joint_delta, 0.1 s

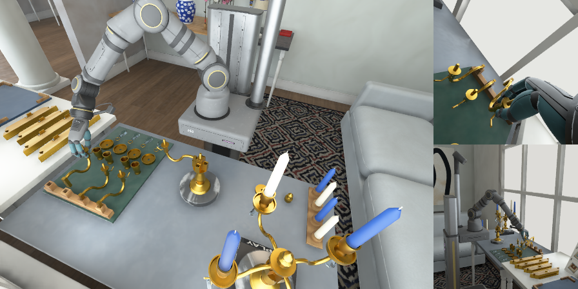R joints 56 38 1 100 65 42 -117, 422 -332 129, 11 1 -99, 98 18 11, 9, tips 11 27 105, 20 48 105, 6 49 106. Torso joints 572. Base. Camera 721 212 656, -69 -20 -70, -34 94 7

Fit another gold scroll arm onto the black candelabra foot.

R485474495476418595503491t500509498i498493497m500493497 B500500500
